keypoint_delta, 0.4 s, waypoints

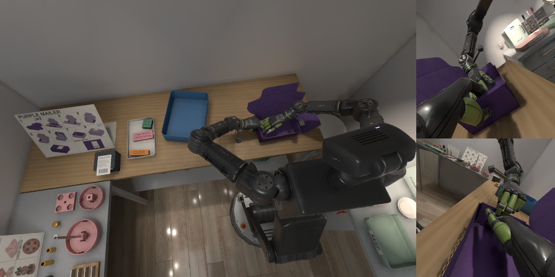R 355 1112 544, -14 96 -26, -98 -17 -10, 0, tips 55 104 74, 22 109 123, 4 107 129, -14 112 119, -37 118 91. L 268 1075 543, 47 88 10, -86 48 -17, 8, tips 15 -39 123, 23 -62 124, 7 -61 124, -10 -43 56, -22 -41 51. Base. Camera 1130, -3 91 41, 100 3 0

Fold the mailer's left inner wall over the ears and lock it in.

R485491495502501502494499500t500500500i500509495m499506497r502510496l500502498 L501511499534483502518486498t504472487i498511496m499508495r500500501l501500500 B500500500
